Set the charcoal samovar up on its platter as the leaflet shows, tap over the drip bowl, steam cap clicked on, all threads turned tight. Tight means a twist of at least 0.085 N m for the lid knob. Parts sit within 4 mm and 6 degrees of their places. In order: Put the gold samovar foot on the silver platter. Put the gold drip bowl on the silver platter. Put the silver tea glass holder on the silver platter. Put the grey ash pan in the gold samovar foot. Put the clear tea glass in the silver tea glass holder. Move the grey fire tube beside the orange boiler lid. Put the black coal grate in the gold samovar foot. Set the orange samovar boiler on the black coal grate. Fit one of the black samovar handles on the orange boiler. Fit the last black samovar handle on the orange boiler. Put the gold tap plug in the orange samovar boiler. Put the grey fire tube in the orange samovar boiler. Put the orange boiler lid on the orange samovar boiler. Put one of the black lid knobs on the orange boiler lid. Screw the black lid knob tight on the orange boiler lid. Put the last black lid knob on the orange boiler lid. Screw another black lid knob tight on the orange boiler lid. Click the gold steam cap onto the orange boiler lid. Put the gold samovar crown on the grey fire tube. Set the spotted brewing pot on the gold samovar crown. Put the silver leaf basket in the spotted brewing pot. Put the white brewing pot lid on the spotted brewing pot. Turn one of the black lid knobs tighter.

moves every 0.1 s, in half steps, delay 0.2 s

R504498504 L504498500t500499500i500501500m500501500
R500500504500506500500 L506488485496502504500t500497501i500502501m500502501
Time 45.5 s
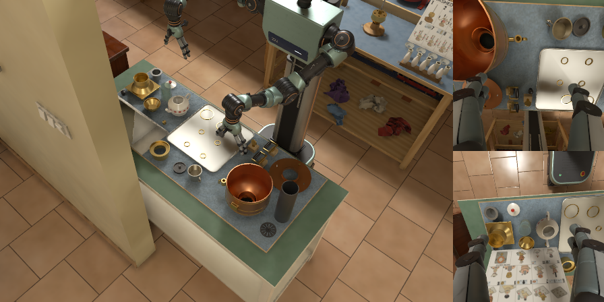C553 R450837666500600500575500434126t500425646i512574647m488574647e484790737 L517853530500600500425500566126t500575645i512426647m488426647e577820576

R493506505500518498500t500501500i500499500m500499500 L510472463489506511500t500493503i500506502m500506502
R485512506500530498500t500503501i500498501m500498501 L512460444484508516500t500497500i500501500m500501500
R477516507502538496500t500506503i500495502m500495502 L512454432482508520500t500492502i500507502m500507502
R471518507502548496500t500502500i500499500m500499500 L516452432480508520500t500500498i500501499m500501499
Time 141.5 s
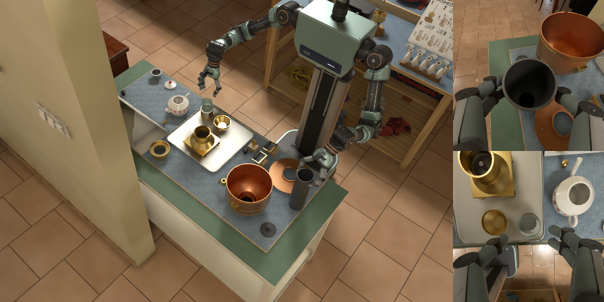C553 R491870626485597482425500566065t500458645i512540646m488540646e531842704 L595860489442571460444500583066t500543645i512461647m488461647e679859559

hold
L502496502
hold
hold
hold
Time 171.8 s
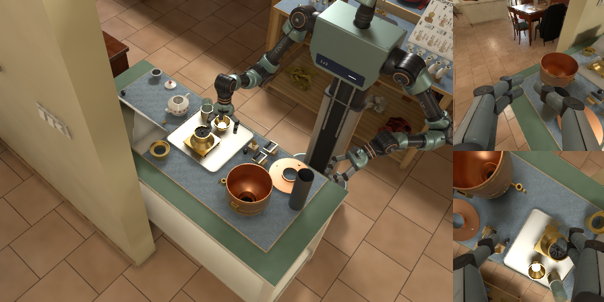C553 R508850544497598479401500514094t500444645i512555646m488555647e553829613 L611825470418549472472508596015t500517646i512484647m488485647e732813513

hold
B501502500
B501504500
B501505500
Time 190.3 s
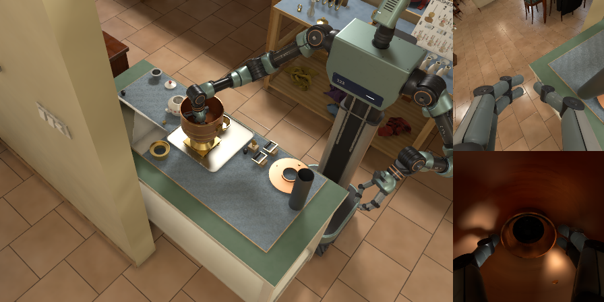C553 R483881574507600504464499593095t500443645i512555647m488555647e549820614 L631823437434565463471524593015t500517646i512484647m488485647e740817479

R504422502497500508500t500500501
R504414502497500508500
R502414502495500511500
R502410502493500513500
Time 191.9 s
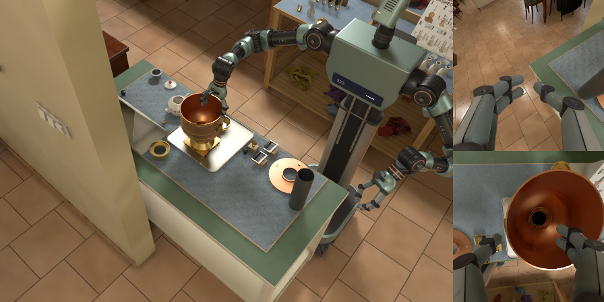C553 R499840566482598492421491560088t500447646i512552647m488553647e546802638 L631823437434565463471524593015t500517646i512484647m488485647e740817479

R551506452497442510500t500500499i500501500
R551510452497444510500
R549526456499446510500t500501500i500499500m500498500
R547556470505452507500t500505500i500495500m500495500
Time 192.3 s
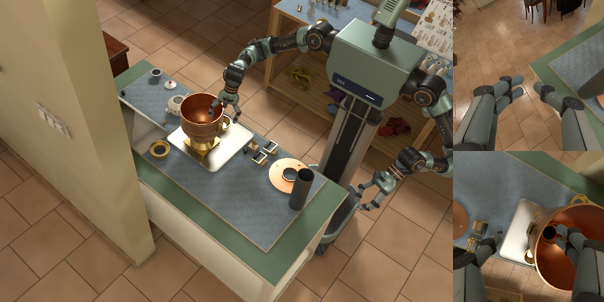C553 R511842553481597482402483514088t500447645i512552647m488552646e551815632 L631823437434565463471524593015t500517646i512484647m488485647e740817479

R547580485511456505500t500501500i500499500m500499500
R551590492514460502500t500504500i500497500m500497500
R558588495516460500500t500498500i500499500m500499500
R566584498516460498500t500502500i500497500m500496500
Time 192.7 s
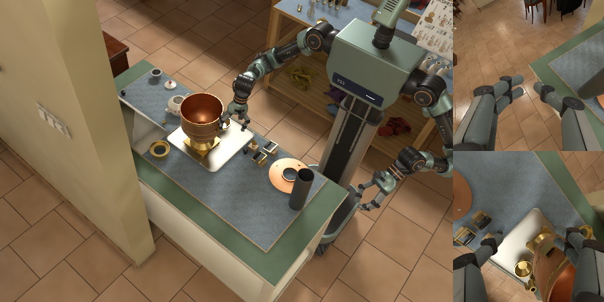C553 R520853547483596480404479482082t500450645i512549647m488549646e560826626 L631823437434565463471524593015t500517646i512484647m488485647e740817479

R571578502518462496500t500499500i500499500m500499500
R575572503517462494500t500504500i500497500m500496500
R575564503515464492500t500500501i500499500m500499500
R575558505515466490500t500504500i500497500m500497500
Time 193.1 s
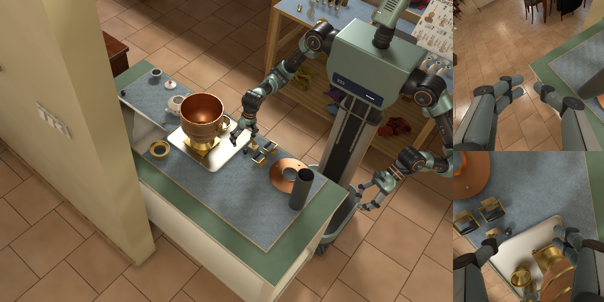C553 R534872547489599488413485453080t500450645i512548647m488547646e580840618 L631823437434565463471524593015t500517646i512484647m488485647e740817479

R567546506513470490500t500499500i500499500m500499500
R555534506509478493500t500504500i500497500m500497500
R539520506507484495500t500500499i500501500m500501500
R519508504t500500499i500501500
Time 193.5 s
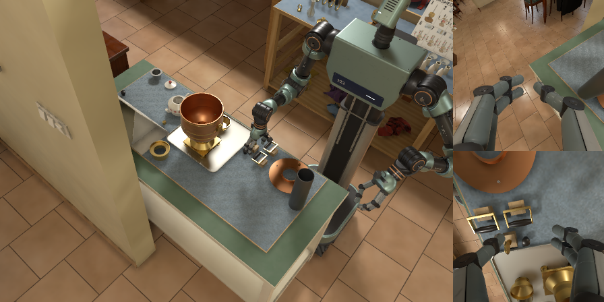C553 R551886548499600498429498429076t500452646i512546647m488545646e601846610 L632823437434565463471524593015t500517646i512484647m488485647e740818479

Rt500499500m500502500
hold
hold
hold
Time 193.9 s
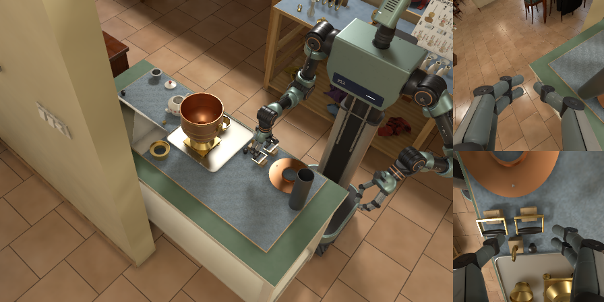C553 R555888548500600501433500426076t500453645i512546647m488545646e604846609 L632823437434565463471524593015t500517646i512484647m488485647e740818479

hold
R498500502
R496502504
R496502504
hold
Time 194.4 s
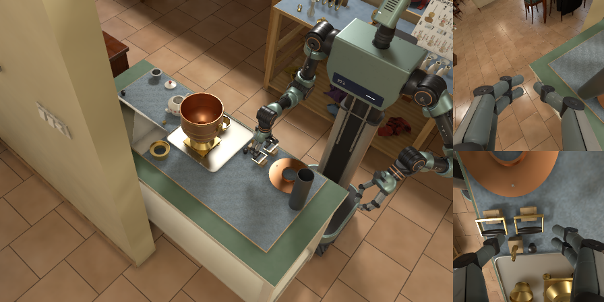C553 R555888548500600500433500426076t500453645i512546647m488545646e603846609 L632823437434565463471524593015t500517646i512484647m488485647e740818479

hold
R500524500
R502552498498500500500
R502558500
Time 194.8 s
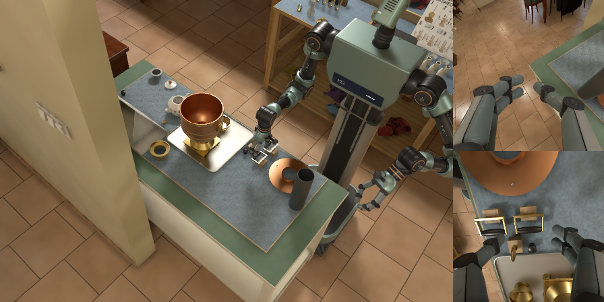C553 R554891549500600500433500426076t500453645i512546647m488546646e603846609 L632823437434565463471524593015t500517646i512484647m488485647e740818479

R500550502
R500538502
R500526502
R500514502
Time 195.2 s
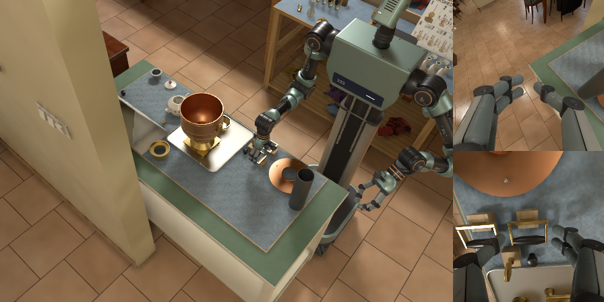C553 R554902548500600500433500426076t500453645i512546647m488546646e605846610 L631823437434565463471524593015t500517646i512484647m488485647e740818479

hold
hold
Rt500504500i500496500m500496500
Rt500512500i500488500m500488500
Rt500512500i500488500m500488500
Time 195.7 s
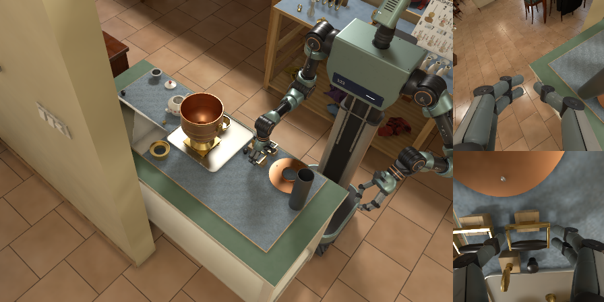C553 R554904548500600500433500426075t500454646i512546647m488545646e605846610 L631823437434565463471524593015t500517646i512484647m488485647e740818479

Rt500501500i500499500m500499500
Rt500510498i500494499m500493499
Rt500520496i500487498m500485498
Rt500525494i500482497m500481497
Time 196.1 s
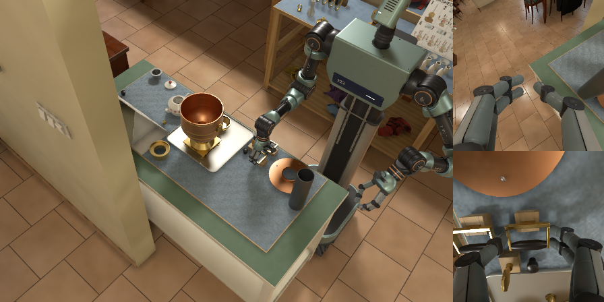C553 R554904548500600500433500426065t500458646i512540647m488540647e605846610 L631823437434565463471524593015t500517646i512484647m488485647e740818479

Rt500523495
Rt500526494i500479496m500478496
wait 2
R500480502
R500460502
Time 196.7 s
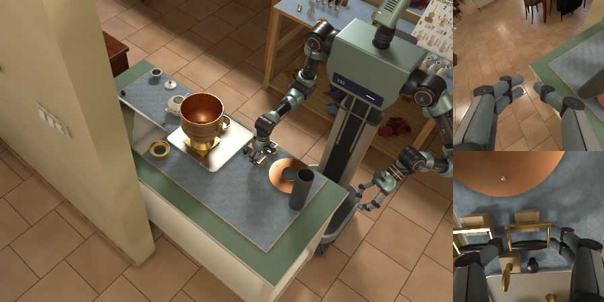C553 R554904548500600500433500426062t500461645i512539646m488540646e605846610 L631823437434565463471524593015t500517646i512484647m488485647e740818479

R494454503
R483456506498500500500
R459452513496500502500
R436446520492502503500
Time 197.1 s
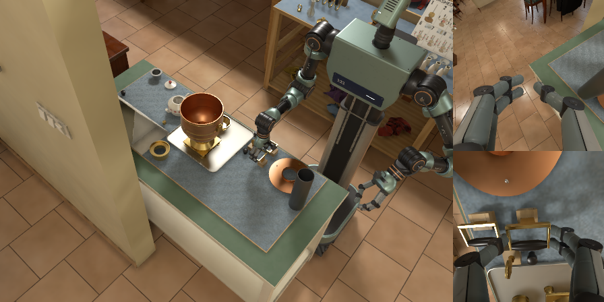C553 R553897548500600499433499426062t500461645i512539646m488540646e602846611 L632823437434565463471524593015t500517646i512484647m488485647e740818479

R428438522492502503500
R431428526494500503500
R437420527
R445416529498498500500
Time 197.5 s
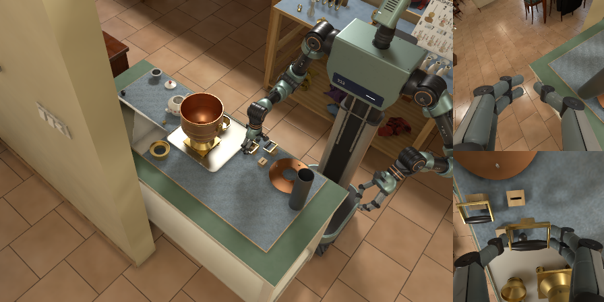C553 R540884552497600495432494427062t500461645i512539646m488540646e583840621 L631823437434565463472524593015t500517646i512484647m488485647e740817479

R451410530
R459408531
R468404534504500498500
R476402537506498497500
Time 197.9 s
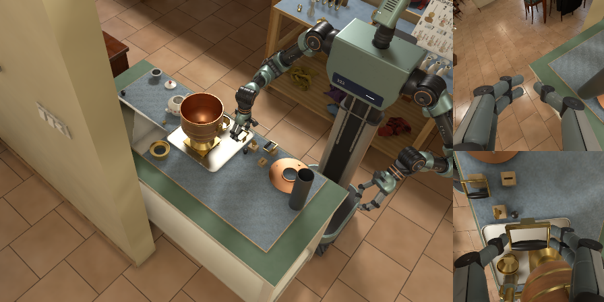C553 R528866558497600493433493426062t500461645i512539646m488540646e562825632 L631823437434565463471524593015t500517646i512484647m488485647e740817479

R481402541508498497500
R478406539510500497500
R452426534508502499500
R423450527504500504500
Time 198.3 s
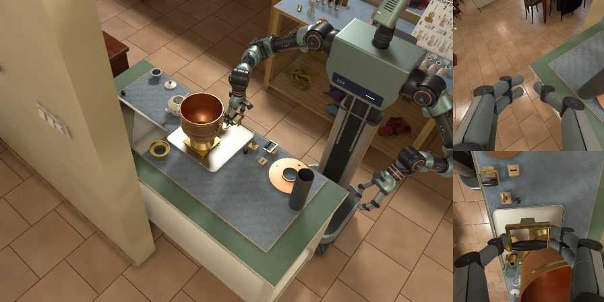C553 R523847565498600497434497425062t500461645i512539646m488540646e550809639 L631823437434565463472524593015t500517646i512484647m488485647e740817479

R408460527
R407462531
R410462537
R410462543
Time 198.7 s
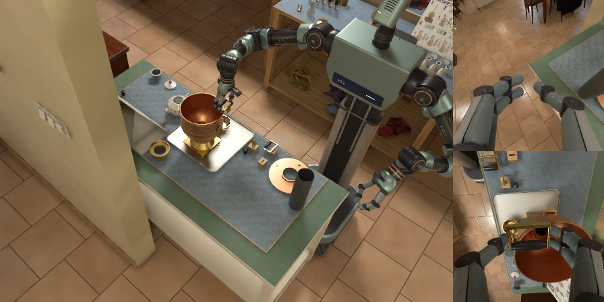C553 R505834572498600501433499425062t500461645i512539646m488540646e543798637 L631823437434565463471524593015t500517646i512484647m488485647e740817479

R415480546
R413500550500500504500
R414514556
R417520564502500504500
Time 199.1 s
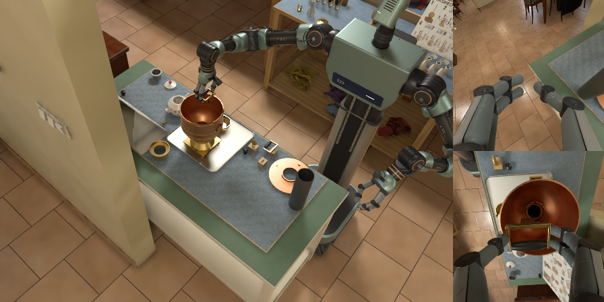C553 R485828581498600501433499425062t500461645i512539646m488540646e540796633 L631822437434565463471524593015t500517646i512484647m488485647e740817479

R427524569504498504500
R436528570
R449540548502498502500
R462550519
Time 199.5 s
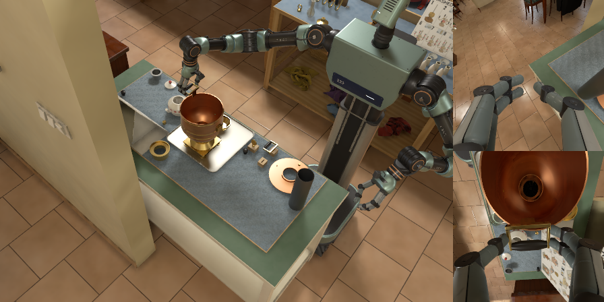C553 R467833595497600502434499425062t500461645i512539646m488540646e537795628 L631823437434565463472524593015t500517646i512484647m488485647e740817479

R478548486
R493538471
R501520478
R503504494
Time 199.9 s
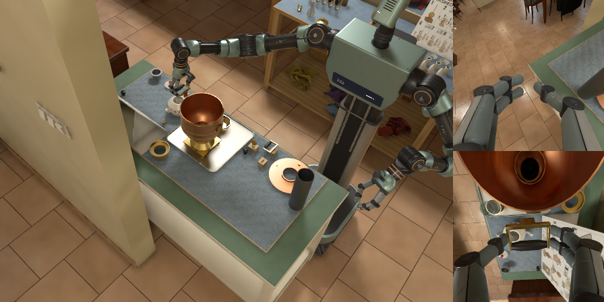C553 R460843597497600502434500425062t500461645i512539646m488540646e536798619 L631823437434565463472524593015t500517646i512484647m488485647e740817479

hold
hold
hold
hold
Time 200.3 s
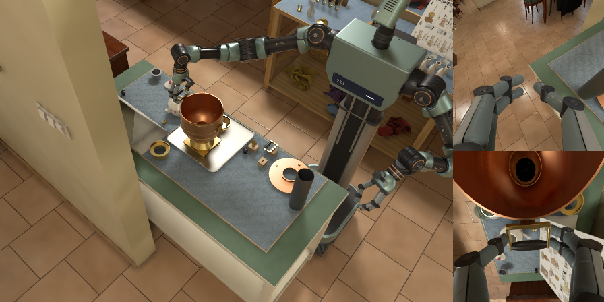C553 R460845595496600503434500425062t500461645i512539646m488540646e536799619 L631822437434565463471524593015t500517646i512484647m488485647e740817479

R504498498
hold
hold
hold
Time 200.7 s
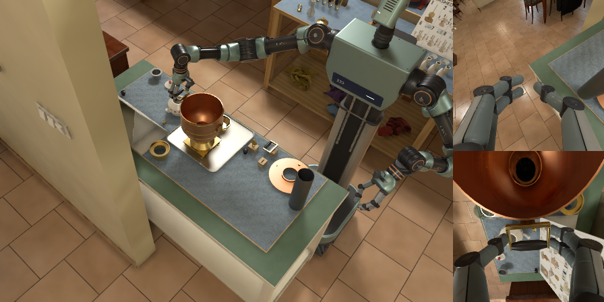C553 R460845595496600503434500425062t500461645i512539646m488540646e536799619 L631823437434565463471524593015t500517646i512484647m488485647e740817479

hold
R504502502502502502500
R506506501502504502500
R506508501502504502500
R504506502
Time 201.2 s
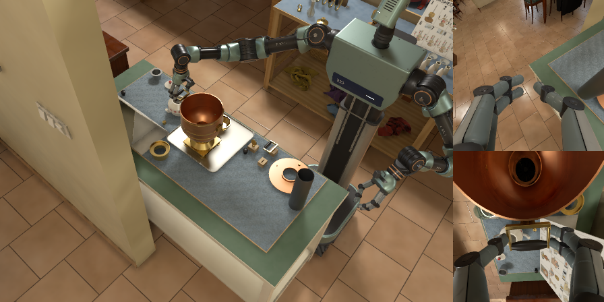C553 R460846595496600504434500425062t500461645i512539646m488540646e537800619 L631823437434565463472524593015t500517646i512484647m488485647e740817479

R504508502
R504508502
R504508500
R502508500
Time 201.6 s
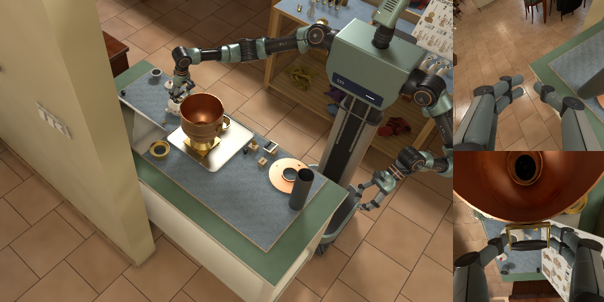C553 R460848595495600505433500426062t500461645i512539646m488540646e537801619 L631823437434565463471524593015t500517646i512484647m488485647e740817479

R504512500
R504496500
R504496500500500500500
hold
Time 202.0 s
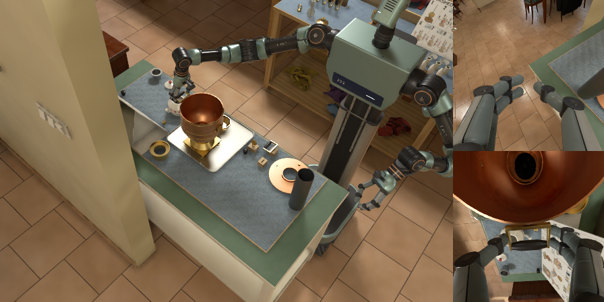C553 R460849596495600505432500426062t500461645i512539646m488540646e537801619 L631822437434565463472524593015t500517646i512484647m488485647e740817479

hold
hold
hold
R504486500
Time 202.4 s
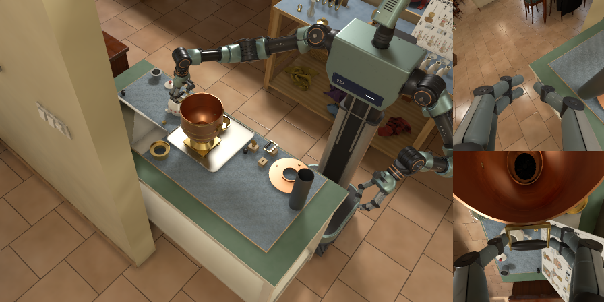C553 R460849595495600505432500426062t500461645i512539646m488540646e537801620 L631822437434565463471524593015t500517646i512484647m488485647e740817479

R504478500
R502482502
R502490502
hold
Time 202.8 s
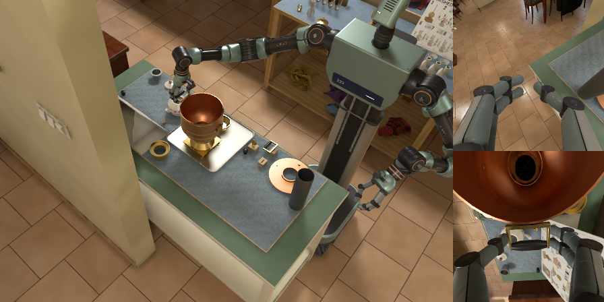C553 R460846595495600505433500426062t500461645i512539646m488540646e537800620 L631823437434565463471524593015t500517646i512484647m488485647e740817479

hold
hold
R502502500
R502506500
R502508500
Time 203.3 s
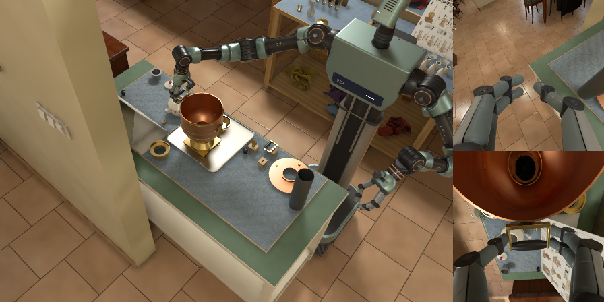C553 R460846595495600505432500426062t500461645i512539646m488540646e537800620 L631822437434565463472524593015t500517646i512484647m488485647e740817479

R504508502
R504508502
R502508502
R502510500
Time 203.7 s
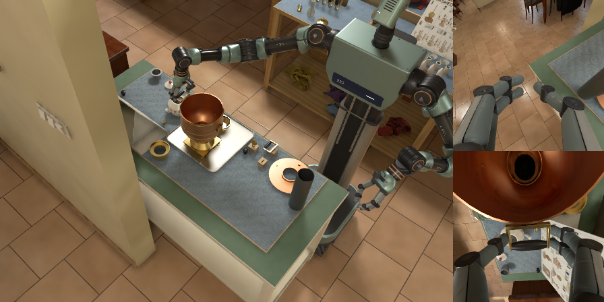C553 R460849595495600505432500426062t500461645i512539646m488540646e537801620 L631823437434565463471524593015t500517646i512484647m488485647e740817479

R504512500
R504496500
hold
hold
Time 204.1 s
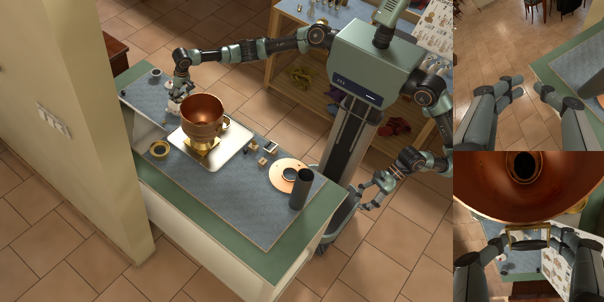C553 R460849595495600505432500426062t500461645i512539646m488540646e537801619 L631822437434565463471524593015t500517646i512484647m488485647e740817479

hold
hold
hold
R504482500
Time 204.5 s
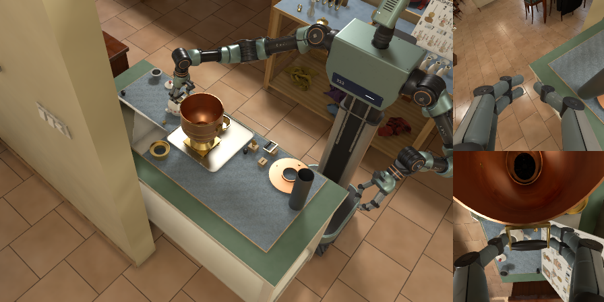C553 R460849595495600505433500426062t500461645i512539646m488540646e537801619 L631823437434565463471524593015t500517646i512484647m488485647e740817479

R504472500
R504478500
R504490502
hold
